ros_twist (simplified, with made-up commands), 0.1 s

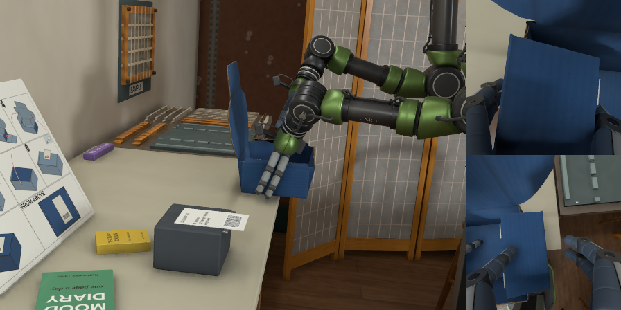R 447 -155 910, 37 -5 -93, 0 -100 5, 75, tips 0 -51 146, 12 41 146, -12 41 147. L 464 88 821, 36 6 -93, 5 -100 -5, 119, tips 0 69 146, 12 -65 147, -12 -68 146. Base. Camera 377 1386 1209, 13 -96 -24, -99 -14 6

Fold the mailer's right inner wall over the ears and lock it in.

right_twist: {linear: {x: 0.000, y: 0.000, z: 0.000}, angular: {x: 0.00, y: 0.00, z: 0.00}}
right_gripper: {position: 0.075}
right_thumb: {thumb_x: 0.000, thumb_y: 0.000, thumb_z: 0.000}
right_index: {index_x: 0.000, index_y: 0.000, index_z: 0.000}
right_middle: {middle_x: 0.000, middle_y: 0.000, middle_z: 0.000}
left_twist: {linear: {x: 0.000, y: 0.000, z: 0.000}, angular: {x: 0.00, y: 0.00, z: 0.00}}
left_gripper: {position: 0.117}
left_thumb: {thumb_x: 0.000, thumb_y: 0.000, thumb_z: 0.000}
left_index: {index_x: 0.000, index_y: 0.000, index_z: 0.000}
left_middle: {middle_x: 0.000, middle_y: 0.000, middle_z: 0.000}
cmd_vel: {linear: {x: 0.000, y: 0.000}, angular: {z: 0.00}}
